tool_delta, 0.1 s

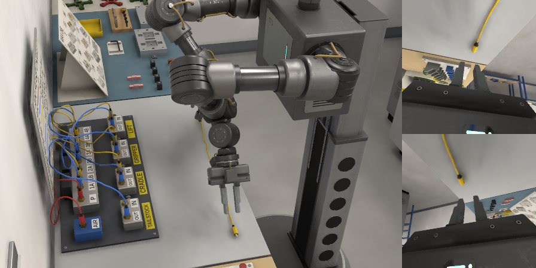R -1 1056 1621, -11 77 63, -98 0 -17, 21. L 100 1055 1084, 11 79 -60, 98 1 19, 21. Base. Camera 1135, 1 59 81, 100 -1 0

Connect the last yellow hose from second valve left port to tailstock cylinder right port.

R511488517500498499501 L504509521500498501500 B500500500
